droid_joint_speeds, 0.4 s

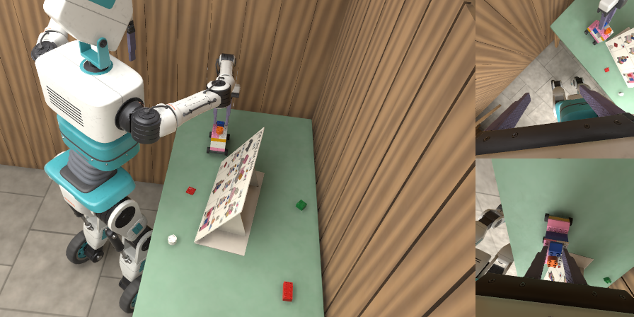R joints 85 10 -102 47 -85 101 1, 519 -183 877, -33 -24 -91, 59 -81 1, 39. L joints 111 35 -60 119 -51 115 -82, 272 137 1195, 0 0 -100, 0 -100 0, 128. Torso joints 386. Base. Camera -621 -1004 2182, 58 36 -74, 62 -78 11

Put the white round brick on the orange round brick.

[0.02, 0.01, 0.01, 0.03, 0.01, 0.02, 0.01, 0.65, 0.00, 0.00, 0.00, 0.00, 0.00, 0.00, 0.00, 0.00, 0.001, 0.000, 0.000, 0.000]
